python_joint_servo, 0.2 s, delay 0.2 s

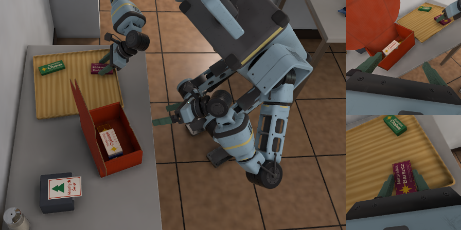R joints 123 47 -97 128 -143 98 109, 552 -240 21, 60 -31 -74, -45 -89 0, 50. L joints 75 43 -21 144 -127 83 -6, 503 151 151, 64 -52 -57, -77 -48 -42, 110. Torso joints 158. Base. Camera 958 743 1221, -37 -44 -82, -85 51 11
right.servo_j([2.147, 0.818, -1.692, 2.242, -2.488, 1.711, 1.902])
right.gripper.move(0.050)
left.servo_j([1.308, 0.750, -0.370, 2.517, -2.212, 1.452, -0.104])
left.gripper.move(0.110)
torso.move(0.158)
base.move(0.000, 0.000, 0.000)

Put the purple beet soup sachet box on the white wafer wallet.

right.servo_j([2.165, 0.815, -1.671, 2.249, -2.458, 1.730, 1.893])
right.gripper.move(0.046)
left.servo_j([1.307, 0.751, -0.369, 2.518, -2.211, 1.451, -0.104])
